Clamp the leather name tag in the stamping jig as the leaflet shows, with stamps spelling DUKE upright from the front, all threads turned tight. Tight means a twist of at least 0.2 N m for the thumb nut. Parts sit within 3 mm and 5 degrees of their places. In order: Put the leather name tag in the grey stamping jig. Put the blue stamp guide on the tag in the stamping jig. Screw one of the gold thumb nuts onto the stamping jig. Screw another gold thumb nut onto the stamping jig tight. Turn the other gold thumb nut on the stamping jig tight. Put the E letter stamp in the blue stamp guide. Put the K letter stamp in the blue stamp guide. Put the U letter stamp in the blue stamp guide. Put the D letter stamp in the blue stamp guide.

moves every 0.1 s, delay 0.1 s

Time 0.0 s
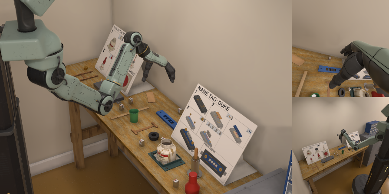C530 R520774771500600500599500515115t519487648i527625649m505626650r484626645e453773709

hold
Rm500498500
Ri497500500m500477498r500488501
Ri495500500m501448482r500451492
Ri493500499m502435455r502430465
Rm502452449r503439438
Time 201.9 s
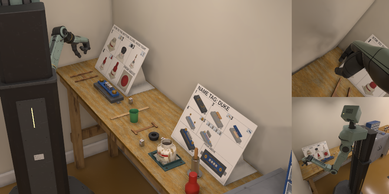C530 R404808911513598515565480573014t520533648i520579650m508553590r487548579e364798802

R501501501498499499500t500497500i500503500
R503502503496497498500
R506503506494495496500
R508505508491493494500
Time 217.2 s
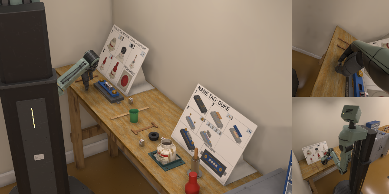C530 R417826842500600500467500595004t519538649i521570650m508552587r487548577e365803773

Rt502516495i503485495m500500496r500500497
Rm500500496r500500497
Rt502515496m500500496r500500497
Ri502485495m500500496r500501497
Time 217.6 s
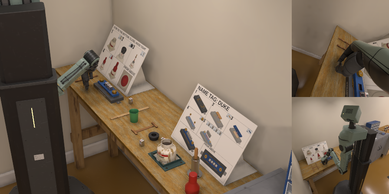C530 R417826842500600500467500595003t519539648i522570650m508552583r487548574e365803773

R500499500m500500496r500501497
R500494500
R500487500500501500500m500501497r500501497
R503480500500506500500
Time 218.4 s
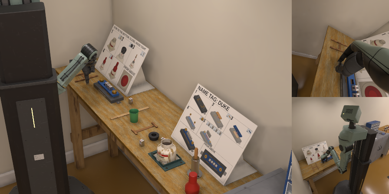C530 R420814842500600500489500599004t520539648i522570650m508554576r487552567e368803774

R509485499500518500500
R509486499500518500500
R510487500500518500500
R511489500499518500500
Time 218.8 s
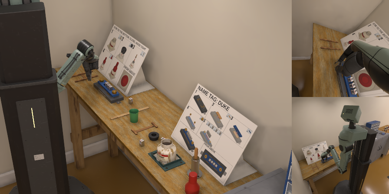C530 R424808842499600500514500599004t520539648i522570650m508554576r487552567e367803774

R513491499499518499500
R514494499500517499500
R515496499500517500500
R516498499500518500500
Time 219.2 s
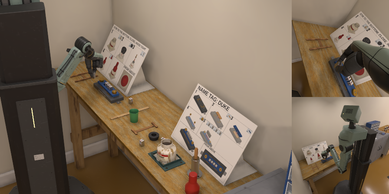C530 R430805842499600500540500591004t520539648i522570650m508554576r487552567e368803775

R517499499500518499500
R517500500500518499500
R517501500500518499500
R517502499500517499500
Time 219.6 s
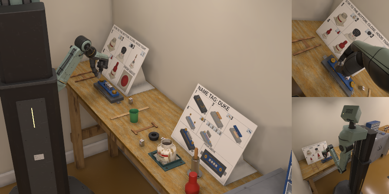C530 R438805841499600500567500574004t520539648i522570650m508554576r487552567e369803777

R517502499499517499500
R515503499499516500500
R513506499500514500500
R509508500500509499500
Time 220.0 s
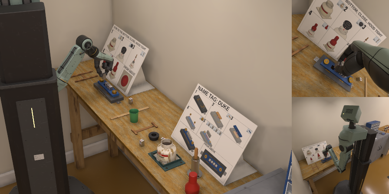C530 R445806841499600500582501558004t520539648i522571650m508554576r487552567e371802778

R504510500500505499500
R501507500
hold
Rt504515496i502485495
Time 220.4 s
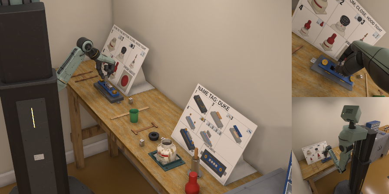C530 R447809841500600500585500552004t520539648i522571650m508554576r487552567e369802778

hold
hold
hold
hold
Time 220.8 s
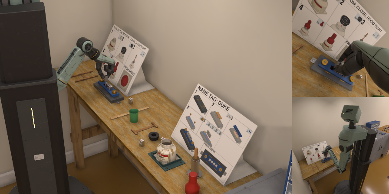C530 R447809841500600500585500552004t521539649i522571650m508554576r487552567e369803778

R498505500500501499500
R496511501501502498500
R496516502
R498518501501501499500
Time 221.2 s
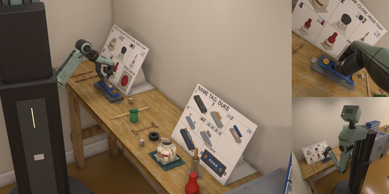C530 R446813842502600501586498551004t521539649i522571650m508554576r487552567e367803776

R500515500
R500511500
R500506500
hold
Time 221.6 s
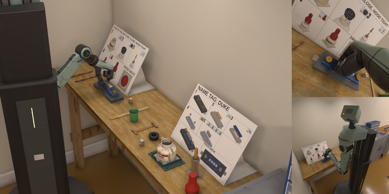C530 R446819842502600501587498550004t521539649i522571650m508554576r487552567e363803773

Rt501514496
hold
Rt501511497i502488496
Rt500504499i500496499
Rt500499500i500501500
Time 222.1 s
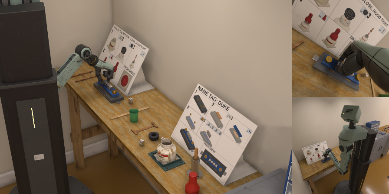C530 R446819842502600501587498550004t521539649i522571650m508554576r487552567e363803773

hold
Rt500499500i500501500
Rt500499500
Rt501497500i500503500
Rt500494500i499507499m500499503r500498504
Rt499495500m500500505r500497507
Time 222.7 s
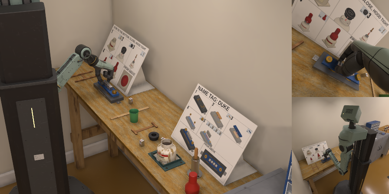C530 R446819842502600501587498550008t521537649i522574651m508554576r487552567e363803773

Rt498498500i499504500m500497507r500497509
Ri499500500m500499508r500498507
Rt499501500m500500505r500499505
R500499500i500499500m500501505r500500503
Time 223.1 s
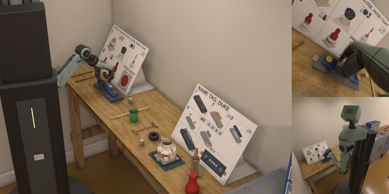C530 R446819842502600501587498550014t520532649i520580650m508551583r487548576e363803773

R500495500r500500502
R499490500m500500503
R498481499m500501502r500500501
R497472498
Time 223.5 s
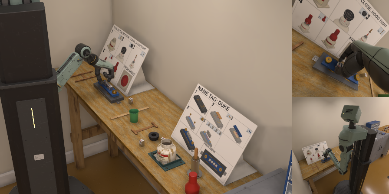C530 R445817842502600501587497550013t520533649i521579650m508552588r487548579e364803773

R493464496
R489461494
R488464493
R490469494
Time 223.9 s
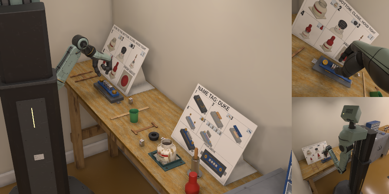C530 R442800839503600502587497550014t520533649i521579650m508553589r487548580e370802779

R493479496
R496488498
R498494499
hold
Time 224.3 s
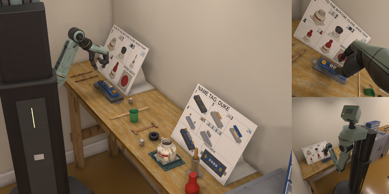C530 R439792838503600501587497550014t520533649i521579650m508553589r487548580e373802782

hold
hold
hold
hold
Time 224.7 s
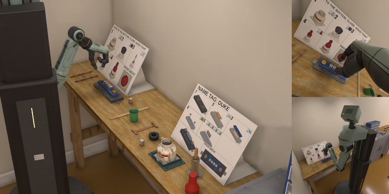C530 R439791838502600501587497550014t520533649i521579650m508553589r487548580e373801782

hold
hold
hold
hold
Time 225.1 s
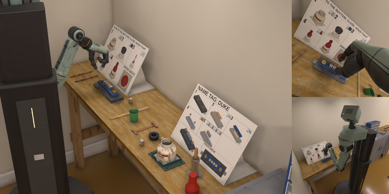C530 R439792838502600501587498550014t520533649i521579650m508553589r487548580e373801782

hold
hold
hold
hold
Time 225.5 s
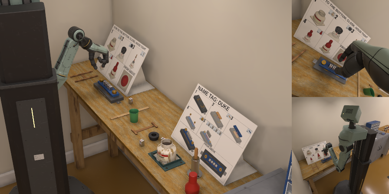C530 R439792838502600501587498550014t520533649i521579650m508553589r487548580e373801782

done
